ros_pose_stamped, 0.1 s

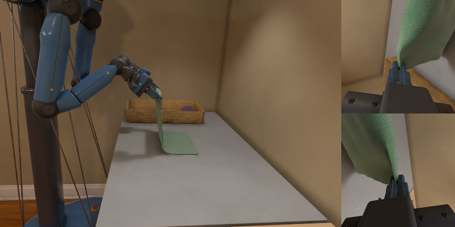R 433 -129 1068, 80 -1 -59, 59 0 80, 4. L 436 127 1067, 81 0 -59, -59 0 -81, 4. Base. Camera 342 -1161 1306, 14 95 -28, 99 -12 6
right_pose: {position: {x: 0.4327, y: -0.1288, z: 1.0679}, orientation: {x: 0.633, y: 0.629, z: 0.317, w: 0.320}}
right_gripper: {position: 0.0041}
left_pose: {position: {x: 0.4359, y: 0.1272, z: 1.0670}, orientation: {x: -0.630, y: 0.631, z: -0.320, w: 0.321}}
left_gripper: {position: 0.0042}
base: {forward: 0.0000, left: 0.0000, turn_left: 0.000}

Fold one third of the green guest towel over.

right_pose: {position: {x: 0.3956, y: -0.1284, z: 1.0283}, orientation: {x: 0.656, y: 0.654, z: 0.266, w: 0.266}}
right_gripper: {position: 0.0016}
left_pose: {position: {x: 0.3984, y: 0.1270, z: 1.0270}, orientation: {x: -0.653, y: 0.654, z: -0.271, w: 0.270}}
left_gripper: {position: 0.0014}
base: {forward: 0.0001, left: 0.0000, turn_left: 0.000}
